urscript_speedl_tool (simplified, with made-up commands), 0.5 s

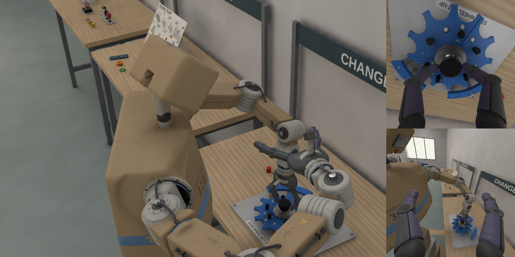R 177 728 1042, -29 7 95, 96 -2 29, 126, tips 0 -74 146, 0 74 147. L 237 1261 1395, 0 100 0, -72 0 69, 46, tips 0 32 146, 0 -31 147. Base. Camera 1365, -4 55 84, 100 7 0

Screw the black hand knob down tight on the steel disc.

right: speedl(in_tool([0.000, 0.000, 0.000, 0.00, 0.00, 0.00]), a=5)
right: rq_move(0)
right: set_thumb([0.000, 0.000, 0.000])
right: set_index([0.000, 0.000, 0.000])
left: speedl(in_tool([0.001, 0.000, 0.000, 0.00, 0.00, -1.37]), a=5)
left: rq_move(204)
left: set_thumb([0.000, -0.007, 0.000])
left: set_index([0.000, 0.010, 0.000])
set_base([0.000, 0.000, 0.000])
